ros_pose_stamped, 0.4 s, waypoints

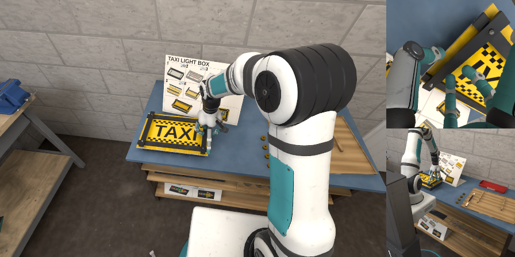R 525 199 104, 1 -2 -100, 22 98 -2, 38, tips 0 -27 147, 112 -36 129, 16 22 146, -16 21 146, -113 -36 129. Base. Head 8 53. Camera 16 199 796, 59 8 -80, 14 -99 0
pose: {position: {x: 0.5249, y: 0.1989, z: 0.1038}, orientation: {x: 0.109, y: 0.994, z: -0.008, w: 0.005}}
gripper: {position: 0.0379}
thumb: {thumb_x: 0.0000, thumb_y: -0.0273, thumb_z: 0.1465}
index: {index_x: 0.1121, index_y: -0.0363, index_z: 0.1294}
middle: {middle_x: 0.0161, middle_y: 0.0216, middle_z: 0.1462}
ring: {ring_x: -0.0159, ring_y: 0.0214, ring_z: 0.1464}
little: {little_x: -0.1125, little_y: -0.0363, little_z: 0.1294}
base: {forward: 0.0000, left: 0.0000, turn_left: 0.000}
head: {pan: 0.140, tilt: 0.926}

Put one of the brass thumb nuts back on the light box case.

pose: {position: {x: 0.5037, y: 0.1213, z: 0.1162}, orientation: {x: 0.449, y: 0.893, z: -0.008, w: 0.003}}
gripper: {position: 0.0380}
thumb: {thumb_x: 0.0000, thumb_y: -0.0278, thumb_z: 0.1465}
index: {index_x: 0.1124, index_y: -0.0364, index_z: 0.1291}
middle: {middle_x: 0.0164, middle_y: 0.0217, middle_z: 0.1463}
ring: {ring_x: -0.0159, ring_y: 0.0216, ring_z: 0.1463}
little: {little_x: -0.1129, little_y: -0.0361, little_z: 0.1294}
base: {forward: -0.0001, left: -0.0002, turn_left: 0.000}
head: {pan: 0.138, tilt: 0.926}
